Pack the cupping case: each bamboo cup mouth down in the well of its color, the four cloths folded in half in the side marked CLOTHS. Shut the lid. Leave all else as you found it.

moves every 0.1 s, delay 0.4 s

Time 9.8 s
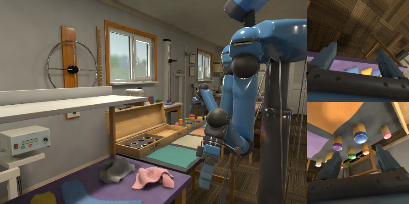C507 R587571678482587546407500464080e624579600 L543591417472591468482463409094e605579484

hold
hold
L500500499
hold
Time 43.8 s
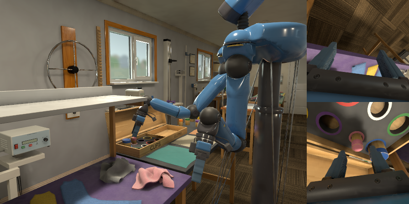C507 R472589572463593494515500401054e570559590 L540591425472591468482463409094e601579495

R533499536500507501500
R533501538500507501500
R532501538500507501500
R532501539500507500500
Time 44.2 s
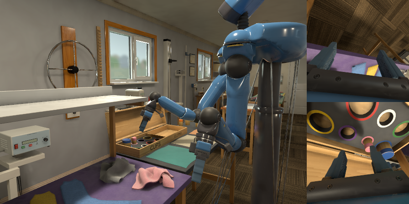C507 R484585582460591497506500400054e579566593 L540591425472591468482463409094e601579495

R531500539501507500500
R530500540501507500500
R530501540500508500500
R529501540500508501500
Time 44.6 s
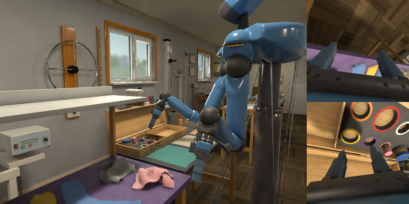C507 R498585598457590501496499400054e592573599 L540591425472591468482463409094e601579495

R529500540501509501500
R529500541501510500500
R528500541501510500500
R528500541501511500500
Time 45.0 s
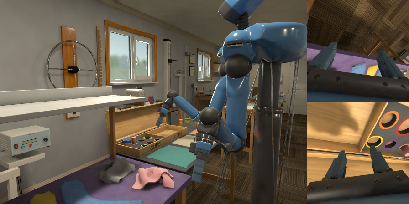C507 R512585615457590506485499401054e603576603 L540591425472591468482463409094e601579495

R528500541500512500500
R528500541500513500500
R529500542501513500500
R529500541501513500500
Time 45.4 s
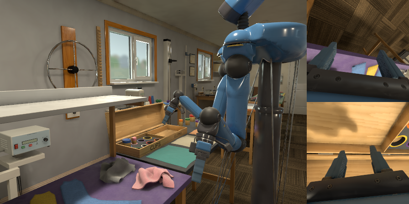C507 R526585635457589513469500405054e613578605 L540591425472591468482463409094e601579495

R529500541501514500500
R531500540501514500500
R533500538500514499500
R535500536500514499500
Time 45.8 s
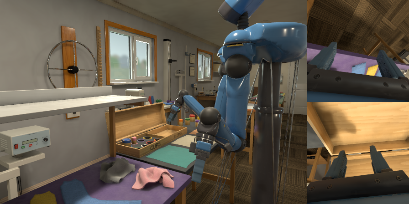C507 R537585651460589520454500411054e616579606 L540591425472591468482463409094e601579495

R536501535500515499500
R538501533500515499500
R539501532500515499500
R539501531500515499500
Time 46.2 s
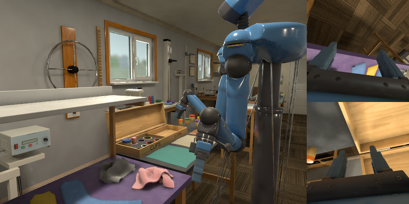C507 R550585668465589528437500423054e618579607 L540591425472591468482463409094e601579495

R540501531499515499500
R540502531499515499500
R540503530499514499500
R539503529498514498500
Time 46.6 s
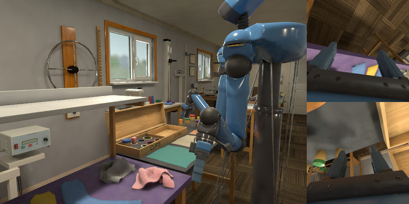C507 R567585683473590534421500438054e620579609 L540591425472591468482463409094e601579495

R537503528498513498500
R531505524498511499500
R524508519497509499500
R517514514497507498500
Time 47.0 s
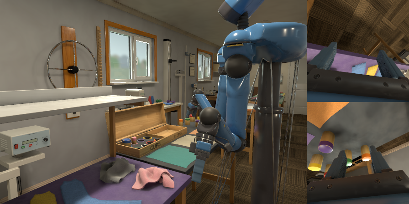C507 R585586696481591538410499457054e621578613 L540591425472591468482463409094e601579495

R512519510497505498500
R507519506497502499500
R503517502
R501516500
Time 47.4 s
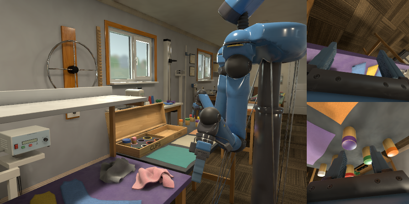C507 R598589707489593536404499473054e621577620 L540591425472591468482463409094e601579495

R500515499
R500513500
R500510500
R500505500
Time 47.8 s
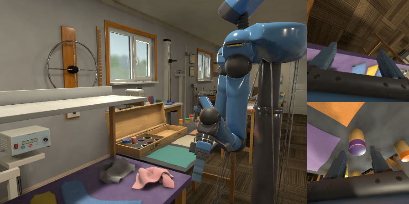C507 R602597710492594533403500477054e622577620 L540591425472591468482463409094e601579495

R500502500
hold
hold
R500499500500501500492
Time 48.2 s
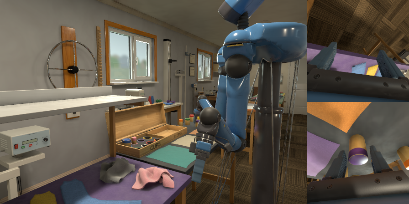C507 R602603709492594533403500477054e622578618 L540591425472591468482463409094e601579495

hold
R500500500500500500500
hold
hold
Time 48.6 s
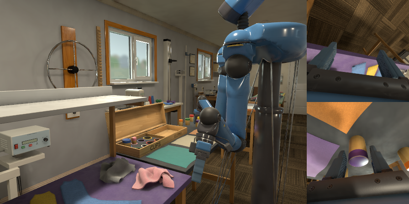C507 R602603709492594533403500477054e622578617 L540591425472591468482463409094e601579495

hold
hold
R500499500500500500492
hold
R500500500500500500492
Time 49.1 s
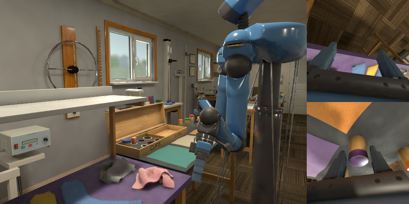C507 R602603710492594533403500477052e622578617 L540591425472591468482463409094e601579495

hold
hold
hold
hold
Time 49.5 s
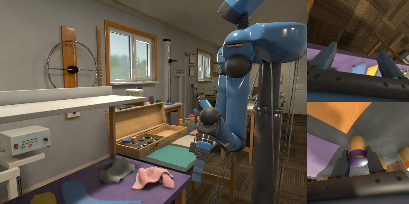C507 R602603710492594533403500477039e622578617 L540591425472591468482463409094e601579495

R500495500
R500490500
R500483500501500500500
R500478500
R500475500501500500500
R498474500502499501500
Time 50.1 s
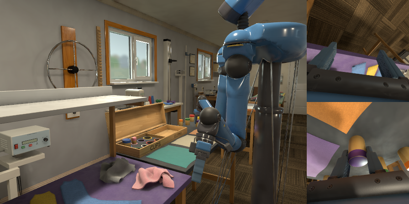C507 R602602709492594533403500477039e622577618 L540591425472591468482463409094e601579495

R490473496503497501500
R481473491503495501500
R471481484503492501500
R464489478503489501500
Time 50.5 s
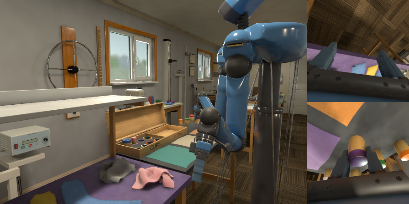C507 R602592709492593535403500477039e621577621 L540591425472591468482463409094e601579495

R462494474502487501500
R462496472501486501500
R462498471501486501500
R463499471501486501500
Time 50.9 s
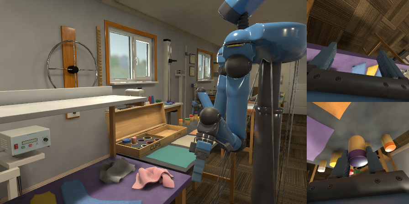C507 R592583704487591538405500468039e619577620 L540591425472591468482463409094e601579495

R464500470501486502500
R464500468501486502500
R465500468501486501500
R465501468501485501500
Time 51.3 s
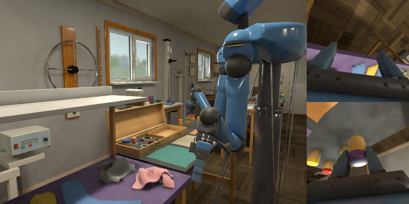C507 R577581693480590537413501451039e618578616 L540591425472591468482463409094e601579495

R466501467501485502500
R467501466500485502500
R469501464500486501500
R470500463500486501500
